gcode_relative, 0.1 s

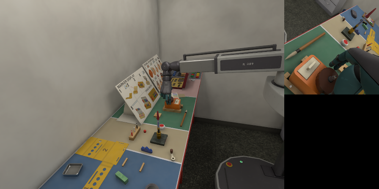R 672 -77 887, -3 -20 -98, -4 98 -20, 67, tips 15 6 122, 24 88 123, 6 89 123, -9 32 78, -18 32 70. Base. Camera 506 902 1413, 32 -84 -43, -95 -31 -9

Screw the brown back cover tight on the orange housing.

G91 G1 X-0.4 Y-1.0 Z1.1 A0.0 B0.0 C0.0 S52.9
M100 (thumb) 0.0 3.5 0.0
M100 (index) 0.0 -1.3 0.1
